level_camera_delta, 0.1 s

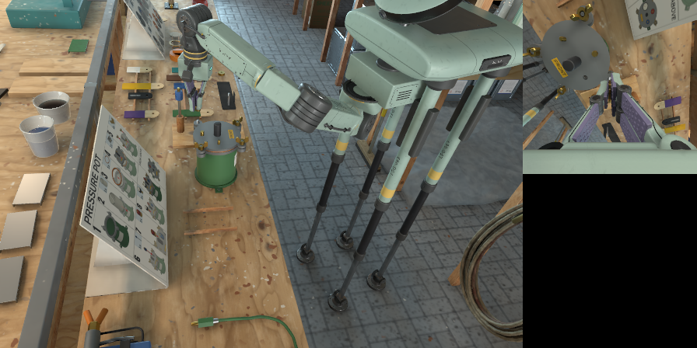R -128 639 983, 1 100 0, -98 0 18, 3. Base. Camera 879, 7 67 73, 100 -10 0

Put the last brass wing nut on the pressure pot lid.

R501523501500500500497
